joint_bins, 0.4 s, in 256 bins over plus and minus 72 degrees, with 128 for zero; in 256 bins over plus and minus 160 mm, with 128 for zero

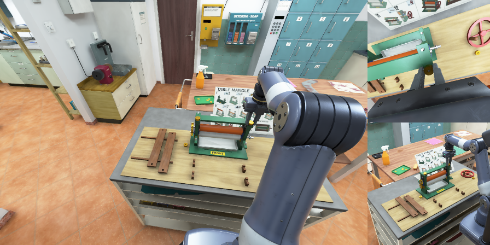R joints 9 34 60 0 86 169, 564 -84 225, 0 0 -100, 2 -100 0, 23. Torso joints 488. Base. Camera 25 165 662, 75 10 -66, 14 -99 0

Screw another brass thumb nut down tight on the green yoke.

128 128 128 128 128 128 89 128 128 128 128
